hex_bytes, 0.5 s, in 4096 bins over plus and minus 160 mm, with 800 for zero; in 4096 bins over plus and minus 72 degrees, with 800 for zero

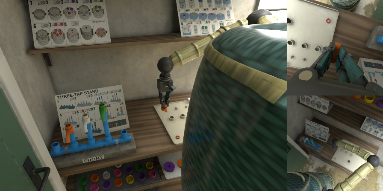R 106 501 814, 0 100 0, -98 0 -19, 14. Base. Camera 722, -2 48 88, 100 4 0

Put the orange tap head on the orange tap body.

80499479A808803812FFF800800800
